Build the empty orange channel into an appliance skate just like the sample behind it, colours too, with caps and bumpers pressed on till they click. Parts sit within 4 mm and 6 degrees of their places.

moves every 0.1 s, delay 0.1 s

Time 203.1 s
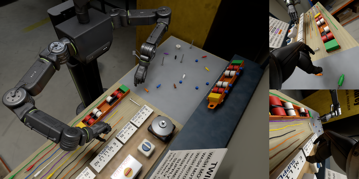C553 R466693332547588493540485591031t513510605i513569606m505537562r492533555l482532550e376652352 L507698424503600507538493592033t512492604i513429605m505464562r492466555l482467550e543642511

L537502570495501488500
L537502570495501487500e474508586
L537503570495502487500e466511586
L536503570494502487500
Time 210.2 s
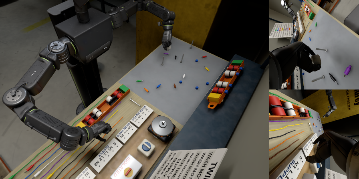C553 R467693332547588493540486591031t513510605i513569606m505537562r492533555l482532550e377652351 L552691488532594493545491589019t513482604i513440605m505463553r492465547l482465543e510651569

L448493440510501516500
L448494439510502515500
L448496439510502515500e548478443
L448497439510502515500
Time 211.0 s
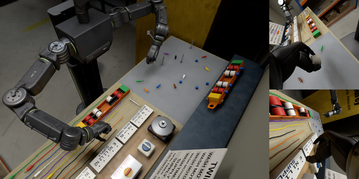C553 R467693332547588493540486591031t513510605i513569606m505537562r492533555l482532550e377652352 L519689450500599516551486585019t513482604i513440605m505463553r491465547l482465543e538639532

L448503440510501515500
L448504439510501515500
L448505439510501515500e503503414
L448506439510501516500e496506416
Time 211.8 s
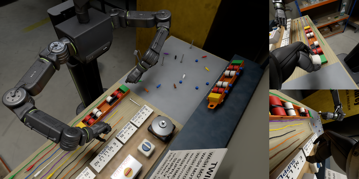C553 R466693332547588493540486591031t513510605i513569606m505537562r492533555l482532550e376652352 L487692413470587539558484580019t513482604i513440605m505463553r491465547l482465543e538641480

L450518443509501515500e463532428
L454522447509501514500e459534435
L465527461507500511500e465532452
L478529477
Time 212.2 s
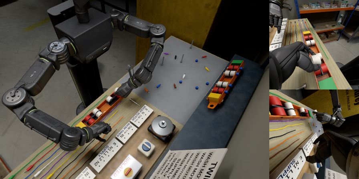C553 R466693332547588493540486591031t513510605i513569606m505537562r492533555l482532550e376652352 L472697395458576549562485577019t513482604i513440605m505463553r491465547l482465543e527651459

L490522490
L497513497
hold
hold
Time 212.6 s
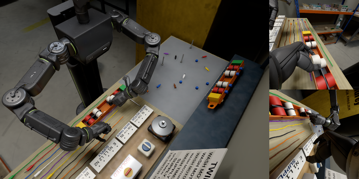C553 R466693332547588493540486591031t513510605i513569606m505537562r492533555l482532550e376652352 L468703391454573551562486577019t513482604i513440605m505463553r491465547l482465543e524656456

hold
hold
hold
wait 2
L500499502
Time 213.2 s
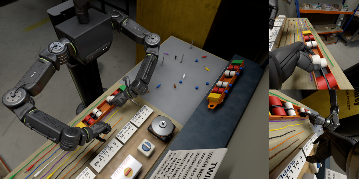C553 R466693332547588493540486591031t513510605i513569606m505537562r492533555l482532550e376652352 L468704391454573550562486577019t513482604i513440605m505463553r491465547l482465543e524656456

L501499503
hold
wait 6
L499503501499500500500
L499506501498500499500
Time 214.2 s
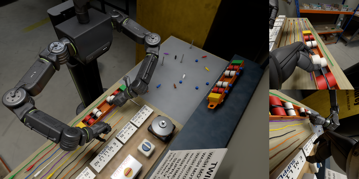C553 R466693332547588493540486591031t513510605i513569606m505537562r492533555l482532550e376652352 L468704391454573550562486577019t513482604i513440605m505463553r491465547l482465543e524656456

L499506502
L499504502
L498502503500500501500
L497502504502500502500
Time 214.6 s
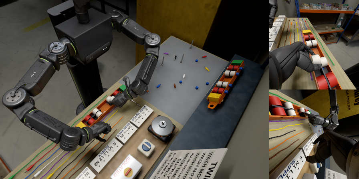C553 R466693332547588493540486591031t513510605i513569606m505537562r492533555l482532550e376652352 L468706391455574549562486577019t513482604i513440605m505463553r491465547l482465543e524657456

L498502504503500504500
L499504503504500504500
L500505501502500503500
L500507500500500501500
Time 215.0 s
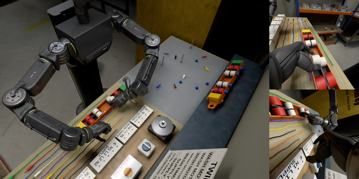C553 R466693332547588493540486591031t513510605i513569606m505537562r492533555l482532550e376652352 L467707391452571552562486577019t513482604i513440605m505463553r491465547l482465543e523659456

L500508500
L501509501499500498500
L500509502495501493500
L499508502490502488500
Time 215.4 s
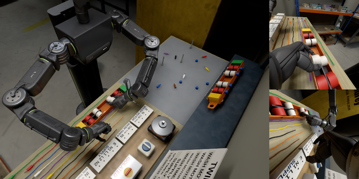C553 R466693332547588493540486591031t513510605i513569606m505537562r492533555l482532550e376652352 L467709391452571551562486577019t513482604i513440605m505463553r491465547l482465543e523660456

L498506503487503484500e505481503
L497504503486503483500t501485497i502515497e504477501
L498502503488503486500t500495499i500505499e503478501
L498502503491502489500t500501500i500499500
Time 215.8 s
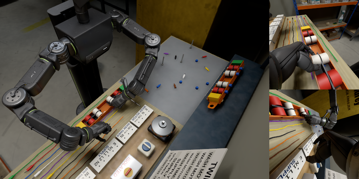C553 R466693332547588493540486591031t513510605i513569606m505537562r492533555l482532550e376651352 L467712391466584542562486577019t513483604i513440605m505463553r491465547l482465543e524654457

Lt500501500i500499500
L499500502497501497500t500502500i500499500
L500499501t500502500i500498500
Lt500506500i500494500m500500501r500500501l500501501
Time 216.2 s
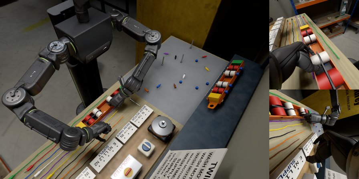C553 R466693332547588493540486591031t513510605i513569606m505537562r492533555l482532550e376651352 L467713391473589538563486577023t513485604i513437605m505463553r491465547l482465543e525651457

Li500494500m500501505r500502503
Lm500501506r500501505l500502504
Lm500501506r500501503l500501503
Lm500500505r500500502l501501504
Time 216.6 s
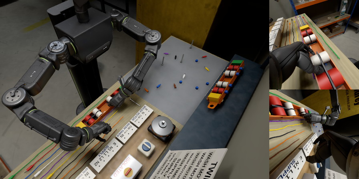C553 R466693332547588493540486591031t513510605i513569606m505537562r492533555l482532550e376651352 L467713391473589538563486577030t513490604i513432605m505464558r491466551l481467545e525651457

Lr500500502l501500503
Ll501500503
L500498501r500500502
L501490500r500500502
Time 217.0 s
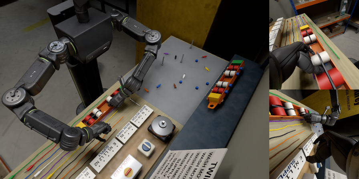C553 R466693332547588493540486591031t513510605i513569606m505537562r492533555l482532550e376651352 L467713391473589538563486577031t513491604i513431605m505464562r491466553l482467549e525651457

L502479499l500500501
L501468500
L501461501r500500501
L499460503e501475502
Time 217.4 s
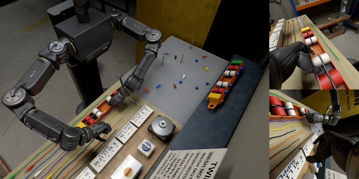C553 R466693332547588493540486591031t513510605i513569606m505537562r492533555l482532550e376651352 L468706391473589537563487577031t513491604i513431605m505464562r491466555l482467550e525647457

L499464504e501477503
L498475504e500486501
L499485503500500500500
hold
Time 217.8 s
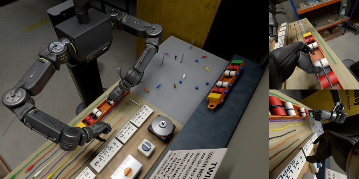C553 R466693332547588493540486591031t513510605i513569606m505537562r492533555l482532550e376651352 L467696391473589537563486577031t513491604i513431605m505464562r491466555l482467550e526642458

hold
hold
hold
B500500499
B498501492
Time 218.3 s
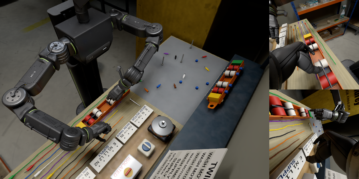C553 R466693332547588493540486591031t513510605i513569606m505537562r492533555l482532550e376651352 L467695391473589537563487577031t513491604i513431605m505464562r491466555l482467550e526641458

B495503480
B491505465
L498499502 B487506452
B484508442
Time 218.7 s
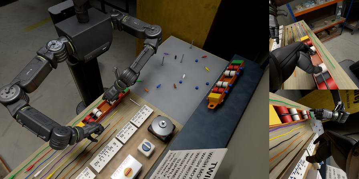C553 R451693332546588489548486586031t513510605i513569606m505537562r492533555l482532550e363651360 L458695391477589540570487570031t513491604i513431605m505464562r491466555l482467550e522641452

B483509434
B482510428
B482510427
B482510428
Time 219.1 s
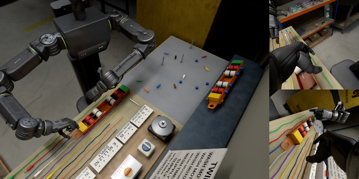C553 R417693337543588479565486575031t513510605i513569606m505537562r492533555l482532550e337651382 L436695393486589544583486554031t513491604i513431605m505464562r491466555l482467550e512642439

B483509433
B484508441
B487507451
B491505464
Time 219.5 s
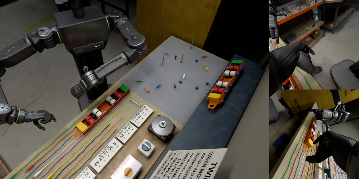C553 R389693347539588472577486562031t513510605i513569606m505537562r492533555l482532550e319651406 L417695399494589545591486539031t513491604i513431605m505464562r491466555l482467550e501642430

B495503478
hold
hold
hold
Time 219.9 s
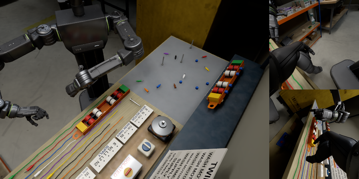C553 R384693349537588471580486559031t513510605i513569606m505537562r492533555l482532550e316651411 L414695400496589546593486535031t513491604i513431605m505464562r491466555l482467550e498642428

hold
hold
Li500499500
Lt500503501i501495501m500500506
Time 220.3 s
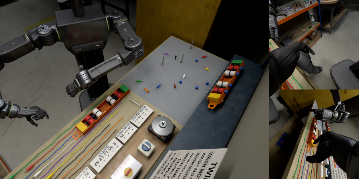C553 R384693349537588471580486559031t513510605i513569606m505537562r492533555l482532550e316651411 L414695400496589546593487535031t513491604i513431605m505464562r491466555l482467550e498642429

Lt500510501i503489501m499495522
Lt500516500i505485500m499475538
Lt500516498i505486498m500456535
Li505491498m501456520
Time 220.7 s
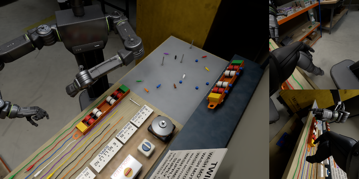C553 R384693349537588471580486559031t513510605i513569606m505537562r492533555l482532550e316651411 L414695400496589546593487535065t513506605i517415605m504442600r491466555l482467550e498642429

Li503496499m501469505
hold
hold
L515501501498498499500t500497501i500504501m500504500
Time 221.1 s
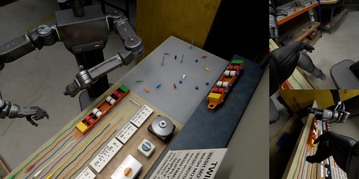C553 R384693349537588471580486559031t513510605i513569606m505537562r492533555l482532550e316651411 L414695400496589546593487535081t512510603i520411604m505411606r491466555l482467550e498642429

L531502500495495498500t500491501i500510501m500511500
L550503498493492498500t500489501i500512501m500511500
L562503497491490497500t500488500i500511500m500511500e547490527
L569503497490489497500t500489500i500510500m500512500e549489532
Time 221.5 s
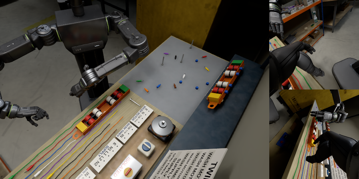C553 R384693349538588471580486559031t513510605i513569606m505537562r492533555l482532550e316651411 L426696399494592540590487542063t513499605i520424606m505423606r491466555l482467550e509640434

L571502496490489496500t500488500i500510500m500512500e548489536
L572502496490489496500t500487500i500511500m500512500e545491538
L572502496490489496500t500488500i500511500m500512500
L573503497490489496500t500490500m500506500
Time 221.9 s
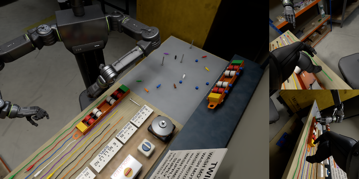C553 R384693349538588471580486559031t513510605i513569606m505537562r492533555l482532550e316651411 L449697397494596528583489555034t512484605i520437606m505439606r491466555l482467550e524637446

L573503497490488496500t500497500i500507500m500505500
L573504497490488495500t500497500e532499543
L573505497490488495500t500497499i500503499m500504499
L572506497489488495500t501490498i499505499m500505498r500500498l500500498
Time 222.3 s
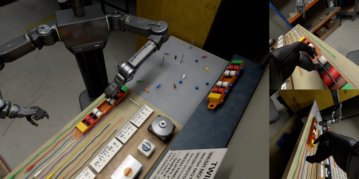C553 R384693349538588471580486559031t513510605i513569606m505537562r492533555l482532550e316651411 L472699395495598517575493566023t512479605i520444605m505444606r491466555l482467550e535637460

L571509498489489496500t500499500i500499500m500500499r501500500l501500500
L569514500490489496500i500499500m500498500r500500501e520510540
L563519501490489496500r500500501l500500501e515511533
L545523504492491496500m500499501
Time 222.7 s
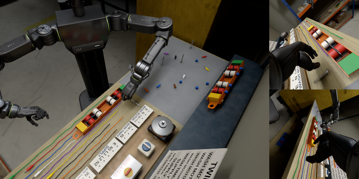C553 R384693349537588471580486559031t513510605i513569606m505537562r492533555l482532550e316651411 L493703393497600505566498575021t512477604i520444605m505444605r492466556l483467550e542640473

L525524506
L510518505497497498500
L503511504
hold
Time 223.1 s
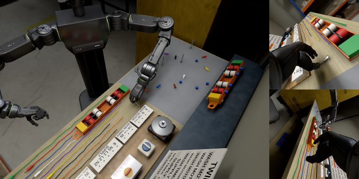C553 R384693349537588471580486559031t513510605i513569606m505537562r492533555l482532550e316651411 L500709394500600500562500579021t512478604i520444605m505444605r492466555l482467550e544642477

hold
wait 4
L499500500
hold
hold
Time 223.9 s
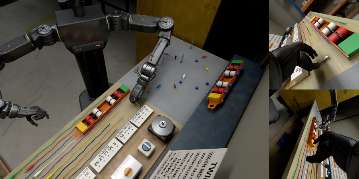C553 R384693349537588471580486559031t513510605i513569606m505537562r492533555l482532550e316651411 L500710395500600500562500579021t512478604i520444605m505444605r492466555l482467550e544642476

hold
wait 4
L497505503
L495511505
L493517506
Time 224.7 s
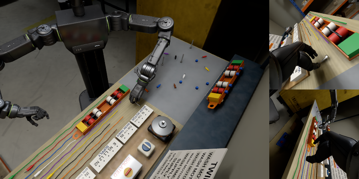C553 R384693349537588471580486559031t513510605i513569606m505537562r492533555l482532550e316651411 L499711395500600500562500579021t512478604i520444605m505444605r492466555l482467550e544643476

L493519507t500497500i500502500m500503500
L494518507t500495500i500504500m500505500
L495514506t500495500m500505500
L496509504t500495500i500504500m500506500
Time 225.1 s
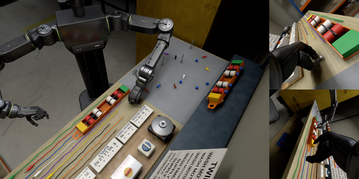C553 R384693349537588471580486559031t513510605i513569606m505537562r492533555l482532550e316651411 L497717396500600500562500579014t513474605i520447605m505448606r492466555l482467550e543645475

Lt500495500i500504500m500506500
Lt500495500i500504500m500505500
Lt501494500i500504500m500506500
Lt501496499i500504500m500501499
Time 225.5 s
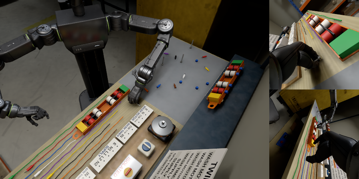C553 R384693349537588471580486559031t513510605i513569606m505537562r492533555l482532550e316651411 L496717397500600500562500579007t511472605i520452605m505454606r492466555l482467550e543645475

Lt501498499i500505500m500500499
Li500505500
Lt502493498i500501499m500503499
Lt502487497i499502498m500505498r500500498l500500499
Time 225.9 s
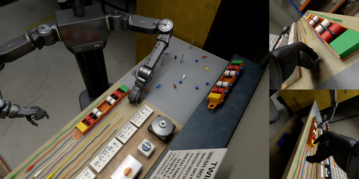C553 R384693349537588471580486559031t513510605i513569606m505537562r492533555l482532550e316651411 L496717397500600500562500579006t511473605i520455606m505454605r492466555l482467550e543645475

Lt502483495i499503497m500507497l501500498
L500500501i499504498r500500497
L499491501l501500498
L495478500r500500498l500500498e500487502
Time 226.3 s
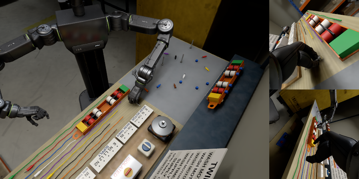C553 R384693349537588471580486559031t513510605i513569606m505537562r492533555l482532550e316652411 L496717397500600500562500579003t512470605i520454605m506454605r492466553l483467548e543645475

L484463499499499499500r500500498l500500498e498480498
L471453497r500500498l500500498e494474490
L455452495499499498500
L444456493498499498500r500500498l500500498
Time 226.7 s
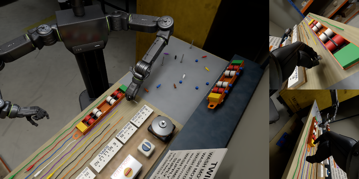C553 R384693349537588471580486559031t513510605i513569606m505537562r492533555l482532550e316651411 L489705396501600499561500579003t512470605i520454605m506454605r492466550l482467546e542638473

L436463492
L432469492498499498500e473476458
L429474492r500499498l500499499e466477453
L427479492498500498500e460478451
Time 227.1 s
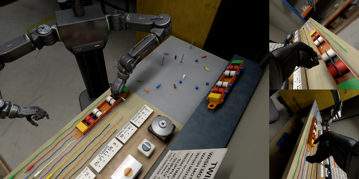C553 R384693349537588471580486559031t513510605i513569606m505537562r492533555l482532550e316651411 L469694393504600498560499580003t512470605i520454605m506454605r492466549l482467544e534630461

L426484492e456483451
L425490492498499499500e451488451
L425498491498499499500e446494451
L427507492498499499500m499507496r499499499l500499499
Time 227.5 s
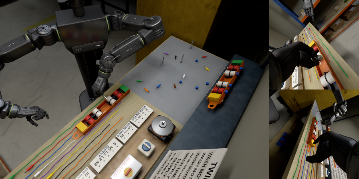C553 R384693349537588471580486559031t513510605i513569606m505537562r492533555l482532550e316652411 L445690389506600497560499580003t512470605i520454605m506454605r492465548l482466544e520625445

L439521493498499499500
L454534496498500499500
L473543498
L487545500e484532484
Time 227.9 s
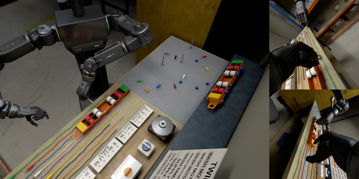C553 R384693349537588471580486559031t513510605i513569606m505537562r492533555l482532550e316651411 L429699387508600495559499580003t512470605i520454605m506454605r491465547l482465543e506630434

L496543501e492529490
L499536502
L500525502
hold
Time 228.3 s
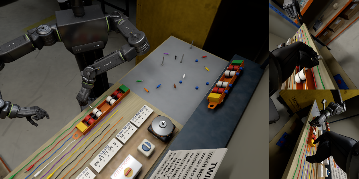C553 R384693349537588471580486559031t513510605i513569606m505537562r492533555l482532550e316652411 L427711387507600495560500580003t512470605i520454605m506454605r491465547l482465543e504638431

hold
hold
hold
hold
hold
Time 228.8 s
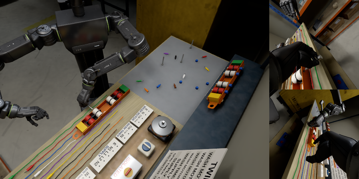C553 R384693349537588471580486559031t513510605i513569606m505537562r492533555l482532550e316652411 L427712387507600495560500580003t512470605i520454605m506454605r491465547l482465543e504639431

L501499501
L502499501
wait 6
L502500501
L504500500500501501500
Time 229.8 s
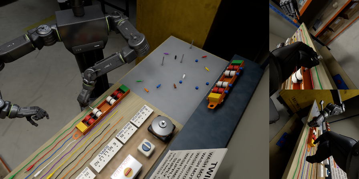C553 R384693349537588471580486559031t513510605i513569606m505537562r492533555l482532550e316652411 L428712387507600495560500580003t512470605i520454605m506454605r491465547l482465543e504639431

L506500499500502501500t503486496m498508497r500499500
L506500498
L506500498
L506499497
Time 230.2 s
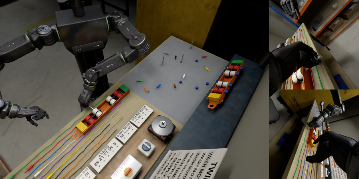C553 R384693349537588471580486559031t513510605i513569606m505537562r492533555l482532550e316652411 L429713386507600495561500579003t513470605i520454605m505455605r491464547l482465543e506639432

hold
L504499499t500486495m500507496
hold
hold
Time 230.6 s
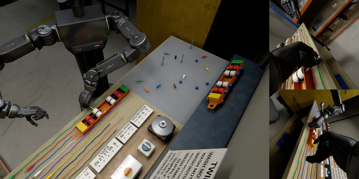C553 R384693349538588471580486559031t513510605i513569606m505537562r492533555l482532550e316652411 L430713386506600495561500579003t514470605i521453605m505455605r491464547l482465543e506639432

hold
L500499502
L498499503t498487495
L496499505
L494500506
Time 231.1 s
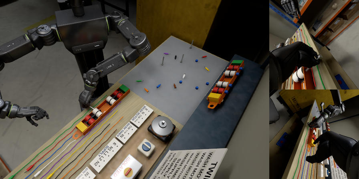C553 R384693349537588471580486559031t513510605i513569606m505537562r492533555l482532550e316652411 L430713386506600495561500579003t513470605i520454605m505455605r491464547l482465543e506639432

hold
hold
L499499503
hold
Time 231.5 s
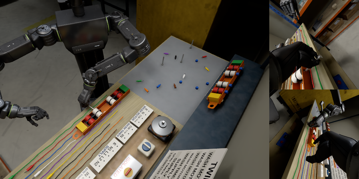C553 R384693349537588471580486559031t513510605i513569606m505537562r492533555l482532550e316652411 L428713387506600495561500579003t512470605i520454605m505455605r491464547l482465543e505640432

hold
hold
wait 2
Lt498486495
hold
